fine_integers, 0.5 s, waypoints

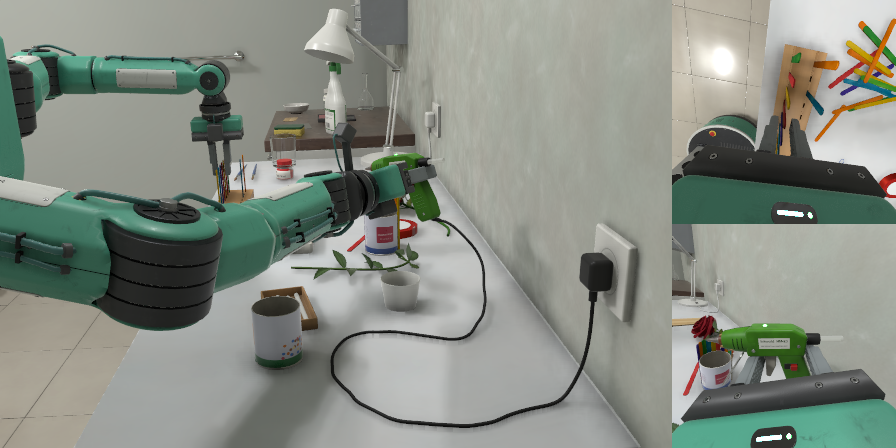R 735 241 181, 68 73 -3, 69 -62 37, 55. L 335 679 107, 0 6 -100, 100 5 0, 17. Base. Camera 636 -801 438, -3 95 -30, 100 2 -4
73460,24115,18150,-16943,-11641,-19529,5524,33495,67932,10670,-21408,-22438,-648,1749,0,0,0

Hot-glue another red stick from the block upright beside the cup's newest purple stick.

73464,24117,18158,-16921,-11625,-19549,5523,33455,68002,10820,-21440,-22476,-557,0,5,-6,0
